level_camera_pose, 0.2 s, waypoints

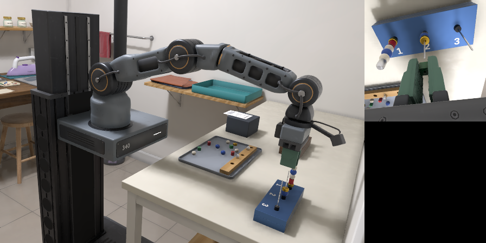R 308 332 730, -1 100 1, -54 0 -84, 12. Base. Camera 477, 3 32 95, 100 -8 0
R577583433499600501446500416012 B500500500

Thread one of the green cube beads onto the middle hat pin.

R577583432499600500446500416007
